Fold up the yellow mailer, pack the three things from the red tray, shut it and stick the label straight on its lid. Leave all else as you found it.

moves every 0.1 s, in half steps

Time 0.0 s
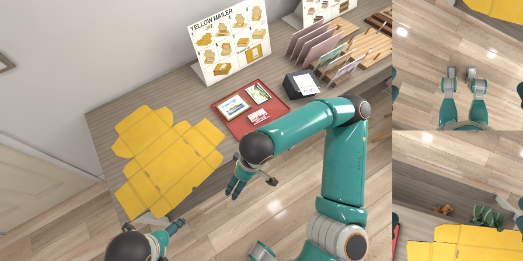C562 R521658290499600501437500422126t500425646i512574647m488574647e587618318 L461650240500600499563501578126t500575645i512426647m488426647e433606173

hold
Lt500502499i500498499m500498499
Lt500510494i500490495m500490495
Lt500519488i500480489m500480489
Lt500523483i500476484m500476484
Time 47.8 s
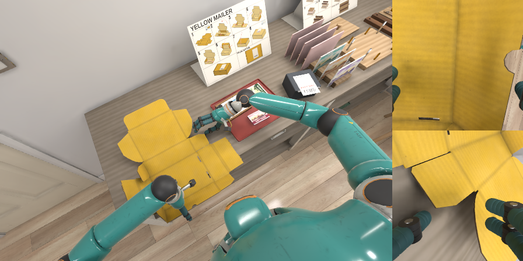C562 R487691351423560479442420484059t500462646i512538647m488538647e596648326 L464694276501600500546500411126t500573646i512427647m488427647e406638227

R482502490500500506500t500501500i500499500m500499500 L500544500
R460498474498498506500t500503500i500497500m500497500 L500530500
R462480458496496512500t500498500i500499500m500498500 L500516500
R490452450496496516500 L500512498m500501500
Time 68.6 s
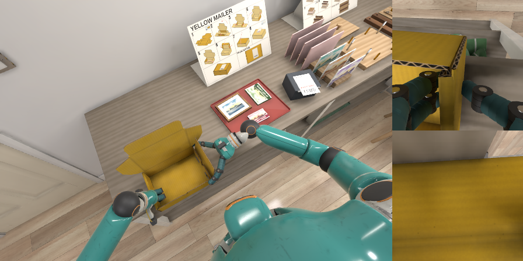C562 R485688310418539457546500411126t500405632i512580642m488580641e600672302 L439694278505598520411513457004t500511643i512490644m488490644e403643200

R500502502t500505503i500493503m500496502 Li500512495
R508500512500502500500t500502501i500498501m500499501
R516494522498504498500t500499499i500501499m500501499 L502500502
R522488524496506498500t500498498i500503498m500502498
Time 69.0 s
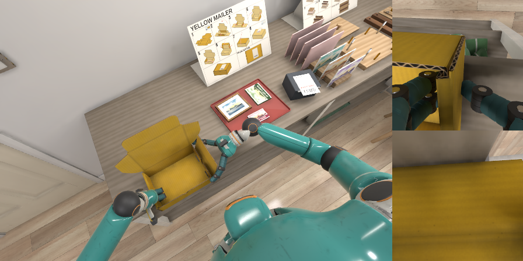C562 R488687313418539458545498411126t500405631i512580642m488582641e601672303 L440694279505598520411514457004t500510643i512489644m488490644e403644200

R526480520494506498500t500499499i500501499m500500499
R534478516492506496500t500498499i500502499m500501499
R540472516492504494500t500498498i500503498m500503498
R552464522494504490500t500499500
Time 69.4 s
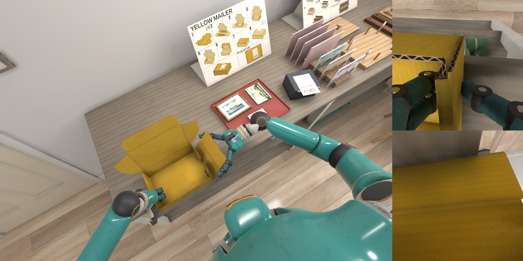C562 R495682317418540460541492409126t500403629i512583640m488584639e607669304 L439694279505598520411514456004t500510643i512489644m488490644e403643200

R560456526494506484500t500505504i500509495m500508496
R554450518492508478500t500504504
R538444504490510474500t500506505i500502500m500501501
R518436488488514468500t500505504
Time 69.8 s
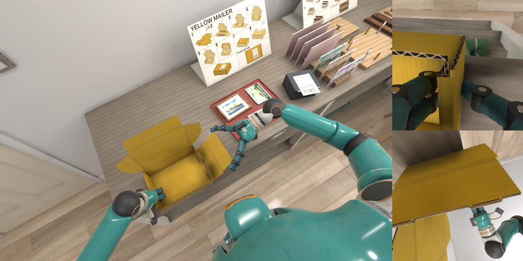C562 R506671319422551463531480407126t500407634i512589637m488589637e616659309 L439694279505598520411514457004t500510643i512489645m488489645e403643200

R504430476486516464500t500506505i500495504m500496504
R496428468484520462500t500506504i500494504m500495504
R492436468482522462500t500506504i500494504m500494504
R488452476484522466500t500507504i500494503m500492504
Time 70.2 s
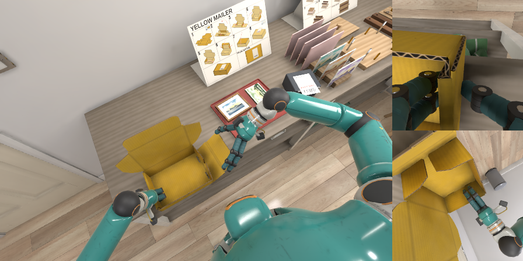C562 R505656313433567468509464407126t500414639i512583642m488584641e614646320 L439694278505598520411513457004t500510643i512489644m488489645e403643200

R484468484486522472500t500510506i500494503m500493504
R480480486488520478500t500504503i500495503m500494503
R474486486488520480500t500507504i500492504m500496503
R468490486490518482500t500507503i500497502m500496503
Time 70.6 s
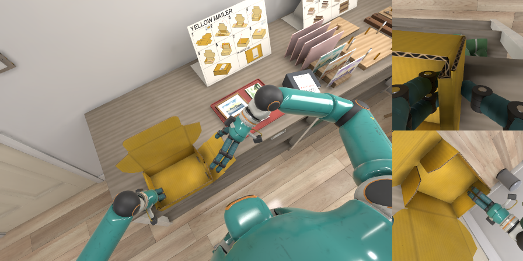C562 R500652311440575471488457411126t500422644i512576645m488577645e605639327 L439694278505598520411513457004t500510643i512489644m488489645e403643200

R462492484490518482500t500508502i500493502m500491502 Lt500480489i500513495m500514494
R460494484490518484500t500508501i500493501m500493501
R458496482492518486500t500507500i500493501m500490500
R456498482492518486500t500503500i500495500m500496500
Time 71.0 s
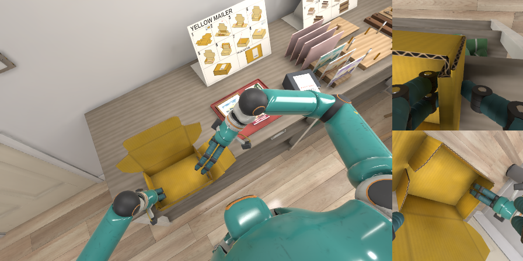C562 R491651307445580474471453416118t500432646i512568647m488567647e592636332 L439694278505598520411513457003t500510643i512489645m488489645e403643200

R454498484492518488500t500506500i500495500m500496500
R456498484494518490500t500507500i500495500m500496500
R458500486494516490500i500491500m500491500
R460502490492514492500t500507500i500496500m500496500
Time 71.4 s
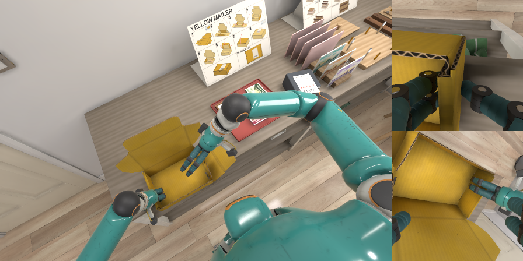C562 R482651304449583477457452423104t500439646i512560647m488560647e579634333 L439694278505598520411513457003t500510643i512489645m488489645e403643200

R462502492492514494500t500507500i500492500m500493500
R466502494492516496500t500507500i500495500m500496500
R468504496492516498500t500506500i500491500m500491500
R470504498492514500500t500506500i500495500m500496500
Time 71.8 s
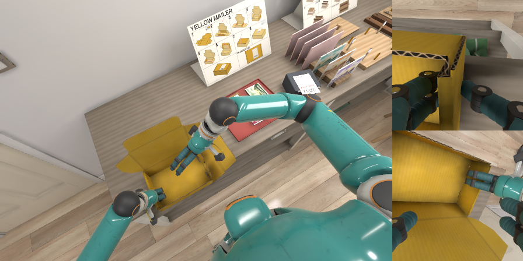C562 R475652303448582477448449432089t500447646i512553647m488553647e572634333 L439694278505598520411514457003t500510643i512489645m488489645e403643200

R472504498492514500500t500506500i500492500m500492500
R472506498490516502500t500506500i500495500m500496500
R474508500490516504500t500506500i500491500m500491500
R476510500488514504500t500506500i500495500m500495500
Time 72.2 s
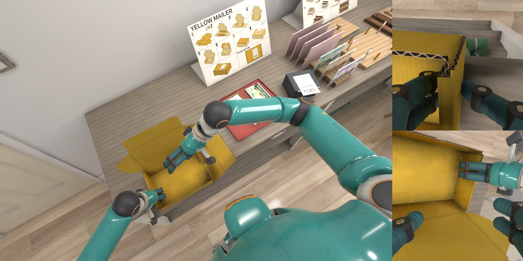C562 R469653303444580477442443442075t500454646i512545647m488546647e568636331 L439694278505598520411514457003t500510643i512489645m488489645e403643200

R478510502488514504500t500506500i500491500m500492500
R478510500488516506500t500506500i500495500m500495500
R476512500488516506500t500507500i500491500m500491500
R476514500488514508500t500504500i500495500m500495500
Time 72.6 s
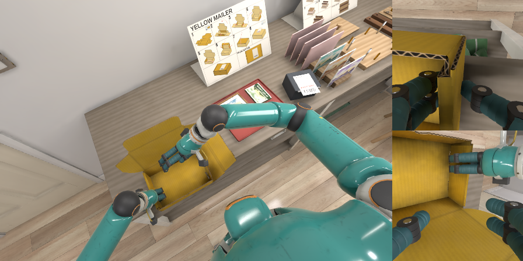C562 R463656303439576477438436454059t500462646i512537647m488538647e567641329 L439694278505598520411514457003t500510643i512489645m488489645e403643200

R476516500488514508500t500508500i500491500m500491500
R478516498488512510500t500505500i500495500m500495500
R476516498488512512500t500509500i500491500m500491500
R474518496488512512500t500506500i500495500m500495500
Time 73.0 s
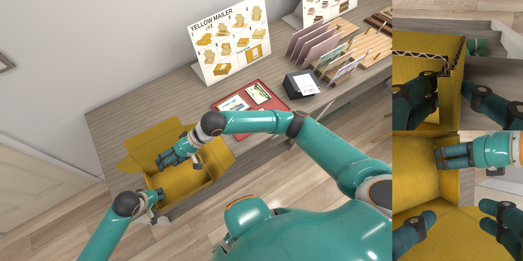C562 R458659303431568476440428466044t500469646i512529647m488531647e567647326 L439694278505598520411514457003t500510643i512489645m488489645e403643200

R472518496488512512500t500510500i500491500m500491500
R472520494490512514500t500506500i500495500m500494500
R470522492490510514500t500506500i500491500m500490500
R466524490490508516500t500506500i500494500m500494500
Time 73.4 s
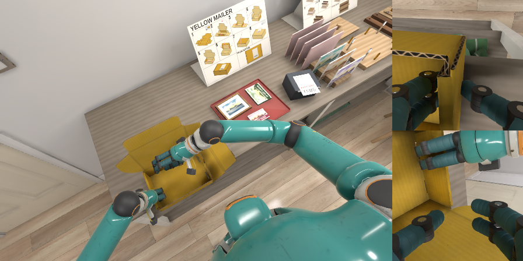C562 R451664301423559477445420477027t500477646i512521647m488522647e566655321 L439694278505598520411514457003t500510643i512489645m488489645e403643200

R464524490492508516500t500506500i500494500m500490500
R460524488494508516500t500506500i500494500m500494500
R454524486494508518500t500506500i500494500m500494500
R436528480492508526500t500506500i500494500m500495500
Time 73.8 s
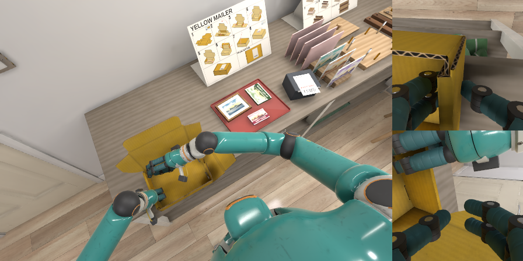C562 R442669298414547479455412484013t500485646i512514647m488514647e564662314 L439694278505598520411513457003t500510643i512489645m488489645e403643200

R426532475492508528500t500504499i500497499m500496499
R442536480494506522500t500511495i500491496m500490496 Lt500479488
R466534490498504516500t500505498i500496499m500496499
R486534496498502510500t500508497i500493498m500494498
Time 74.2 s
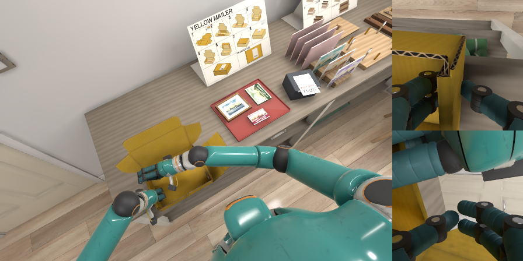C562 R431676295408533480469406488000t500493643i512508645m488507645e558669305 L439694278505598520411514457003t500510643i512489645m488489645e403643200

R496530498t500509496i500493497m500493497
R500518500t500498502i500502501m500501501
Rt500493503i500505502m500505502
hold
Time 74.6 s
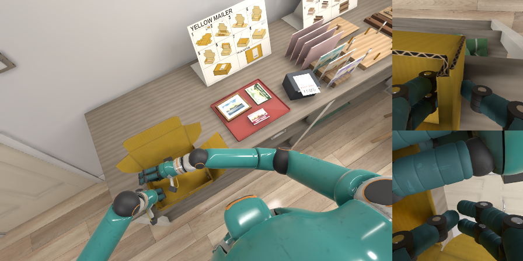C562 R431679295407532480470405488000t500492644i512509646m488508646e559670303 L439694279505598520411514457003t500510643i512489645m488489645e403643200

Rm500503501
Ri500501501
Rt500497501
R500504502
R500510502t500497502
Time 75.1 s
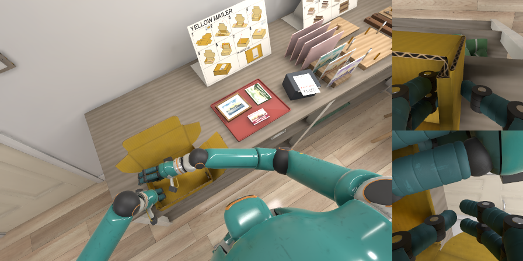C562 R431679295407532480470405488003t500491645i512510647m488510646e559670303 L439694278505598520411514457003t500510643i512489645m488489645e403643200

R500512502t500496502
hold
Rt500493503
R498508500t500492503
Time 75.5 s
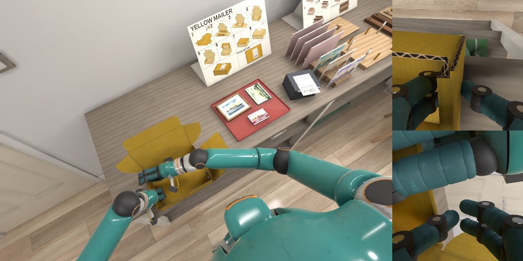C562 R431680295407532480470405488000t500493644i512510647m488510646e559670303 L439694278505598520411513457003t500510643i512489645m488489645e403644200

Rt500491503
R500510502t500490504
R502512502t500489504 Lt500480489i500512496m500514495
R502516502t500488504 Lt500490495i500506498m500507498
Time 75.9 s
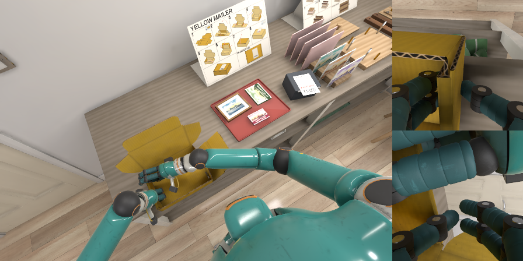C562 R431680295407532480470405488000t500493644i512510647m488510646e559670303 L439694278505598520411514457004t500510642i512489645m488489645e403644200

R502520504t500488504 Lt500501500i500501500m500501500
R502520504t500487504 Lt500501500i500499500m500499500
Rt500485504
Rt500484505 Li500500499m500500499
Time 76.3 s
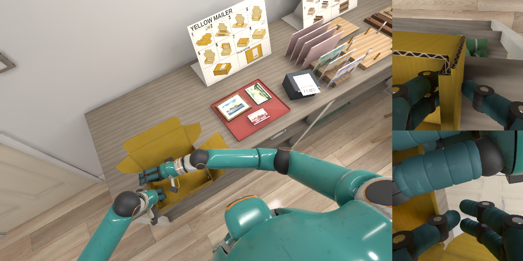C562 R431680295407531480471405488000t500494644i512510647m488510646e559670303 L440694278505598520411514457008t500512643i512487646m488487646e403644200

Rt500482505
Rt500481506 Lm500501499
Rt500480506
Rt500479506 Lt500498499
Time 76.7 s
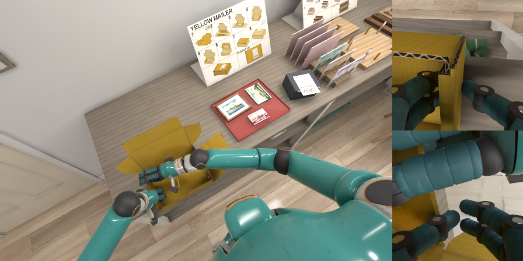C562 R431680295407531480471405488000t500494644i512510647m488510646e559670303 L440694278505598520411513457008t500512643i512487645m488487645e403644200

Rt500478506 Li500501500
Rt500478506 Li500502499m500502499
Rt500477506
Lt500497498
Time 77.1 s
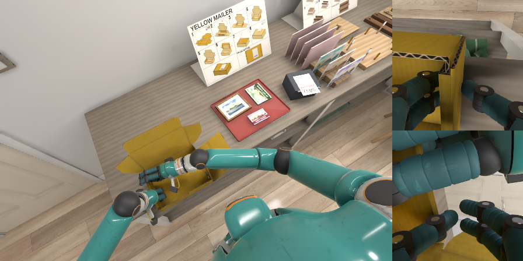C562 R431680295407531480471405488002t500492645i512510647m488510646e559670303 L440694278505598520411513457007t500512643i512488645m488487645e403644200

Rt500477505 L498498502
Rt500477505
Rt500477505
Rt500477505
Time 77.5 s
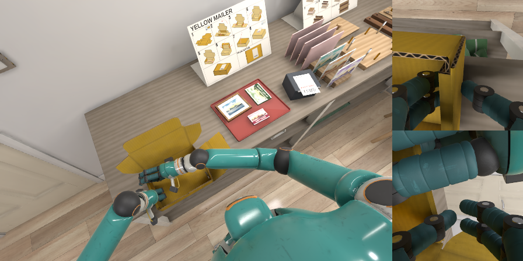C562 R431680295407531480471405488003t500490645i512510647m488510646e559670303 L440694278505598520411513457007t500511642i512488645m488487645e403644200

Rt500477505 L498498502t500497499m500503500
R502516504t500477505 Li500502500
R506490504t500476505 Lm500503499
R514462504500498494500t500474504i500503500m500504500 L498498502
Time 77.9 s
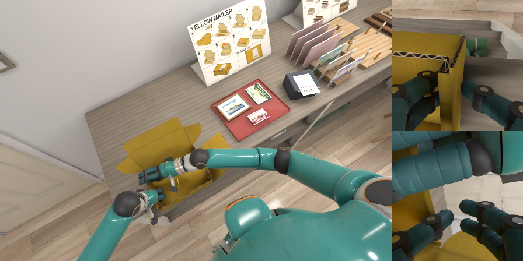C562 R431678295407532480470405488010t500483647i512510647m488510646e559670304 L440694278505598520411514457007t500511643i512487645m488488646e403644200

R530446506500492486500t500479502 Lt500497499i500503499
R548442508498486478500t500487500i500505500m500505501
R570454513496490476500t500511498
R586466519494496478500t500516497i500505500m500505500 L502502498500500502500t500500499i500499499m500499499
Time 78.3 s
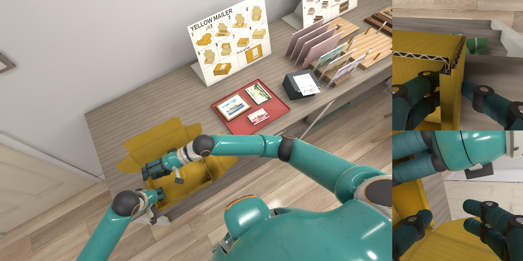C562 R441667297414544474458410488033t500465649i512515647m488514647e563663313 L439694279505598520411513457006t500511643i512488645m488488645e403643200

R602472527494498482500t500516497 L504500500498498514500t500501499i500498499m500498499
R614474533496500484500t500506498i500504500m500505500e588482531 L504496502496496524500t500502499i500496499m500497499
R620480539496502486500m500503500e600484521 L506494504492496524500t500509502i500492501m500492501
R622486541494502488500t500498499i500504500m500504500 L506496504490498520500t500510503i500492502
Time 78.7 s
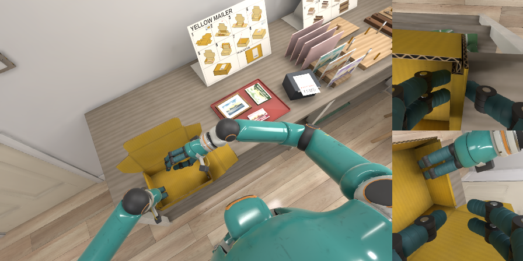C562 R465662303420553473447415491023t500479646i512519647m488519647e581659320 L440693279492598517411500455013t500515642i512484645m488484644e404644207

R622492543490504490500 L504498504490498514500t500512503i500490502m500490502
R622498543488508492500t500497500i500504500m500503500 L502500506492498508500
R620504545482510496500i500502500 L500502512t500509501i500491501m500491501
R620512547474514500500t500497500i500503500m500503500 L498502520498500500500t500505500i500495500m500495500
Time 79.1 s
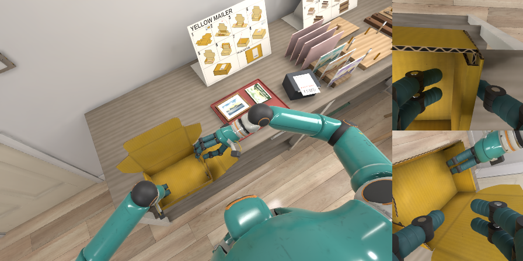C562 R491661312421555473442418502029t500476646i512523647m488522647e607654318 L440693281484598512412492454035t500527645i512474647m488475646e405645213

R620520547466518504500t500498500m500502500 L496504526t500509500i500492500m500492500
R618528545462522508500t500498500i500502500m500502500 L496504528t500504500i500496500m500496500
R604540541460520510500 L498508520t500507500i500493500m500493500
R586556533462518512500 L498512510
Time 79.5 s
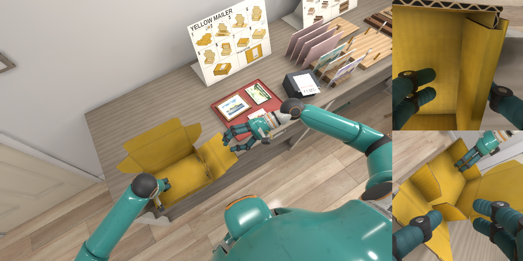C562 R516666321414543471449420531033t500474646i512525647m488524647e630655302 L439693286484598512412491454049t500534645i512468647m488468646e406645217

R566584525466516514500 L498522504
R544606514470514516500t500499500i500501500m500501500 L500530502
R502604498480512516500 L500522500
R462582484490508514500t500497500i500503500m500504500 L498516498498500502500
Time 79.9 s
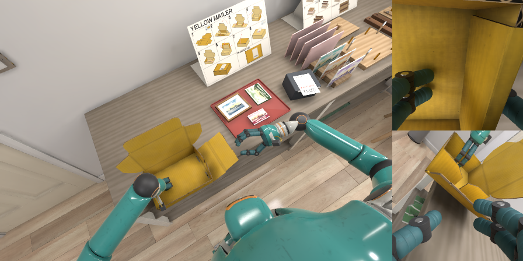C562 R525685323407526473463424553035t500474646i512525647m488525647e631667286 L440696287485598513411493454054t500537645i512467645m488464646e407647217

R436544470500502512500t500497500m500503500 L496514496i500496502
R426506461510498510500t500496500i500504500m500504500 Li500495503
R430470461524494512500t500495500i500506500m500505500 Li500494503
R440454464536488516500
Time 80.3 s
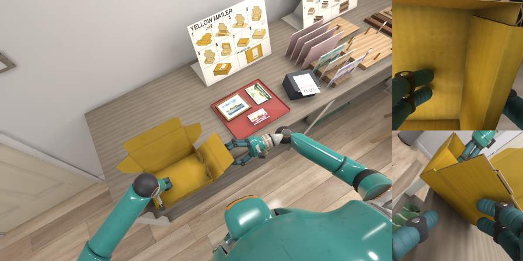C562 R511689316406519473470417547043t500469646i512529647m488529647e622675282 L439696287486598512411493454054t500537645i512467645m488464646e407647217

R440458464550484522500t500494500i500509500m500506500 Li500493503
R436472464556484524500t500496500m500504500 Li500493504
R432482465556482516500t500494500i500510499m500506500 Li500492504
R436488470552480500500 Li500491504
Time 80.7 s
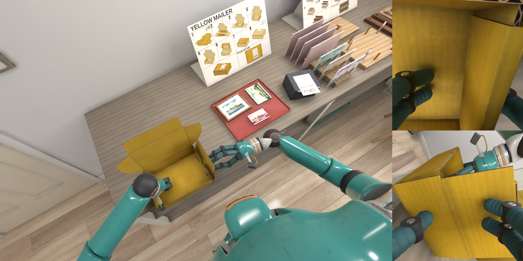C562 R498682308407517468479403508055t500464646i512537647m488535647e613678284 L439696287486598512411493454054t500537645i512467646m488464646e407647217

R450488478542480474500t500496500i500507499m500504500
R466490484532484452500 Li500490503
R476496490528486444500 Li500489503
R480506492526488444500t500501500i500497501m500499500
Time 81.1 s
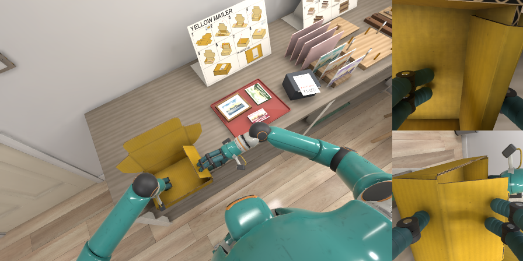C562 R490681305421550465454414479064t500460646i512543646m488538647e606669304 L439696287486598512411493454054t500537645i512467646m488464646e407646217

R478514492526490444500t500504500m500497500 Li500488503
R476520492526492444500t500510498i500492500m500492499
R480526492526496450500t500518497i500486499m500485498 Li500487503
R484530492528500456500t500513498i500490499m500489499
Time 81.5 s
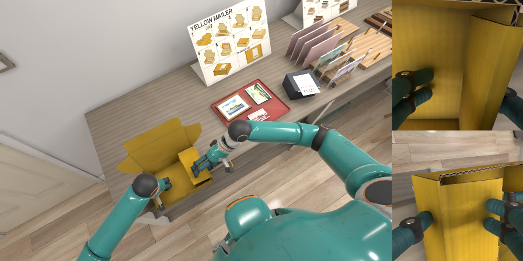C562 R487684304446579473429439464055t500465645i512538646m488536646e588658319 L439696287486598512411493454055t500537645i512467646m488464646e407646217

R486534492532504458500t500504500i500498500m500495500 Li500486503
R486538492532504460500t500496501i500505500m500501500e412484509
R492534494530504468500i500505501 Li500484502
R500528496526504474500t500502500i500499500m500499500
